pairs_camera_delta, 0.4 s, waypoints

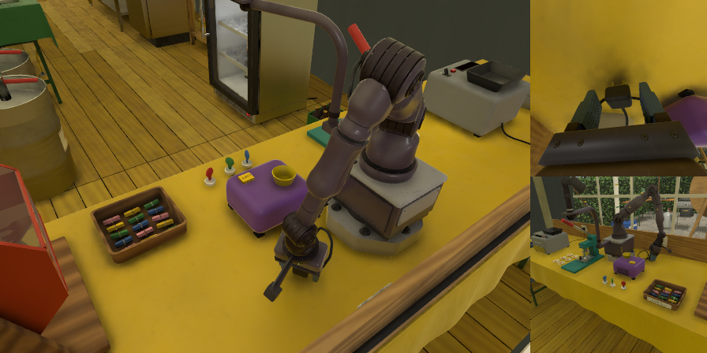R 79 193 821, 10 56 82, -91 -28 30, 60. Camera 708, 3 -78 -63

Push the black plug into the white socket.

position x=+4 y=-4 z=+8
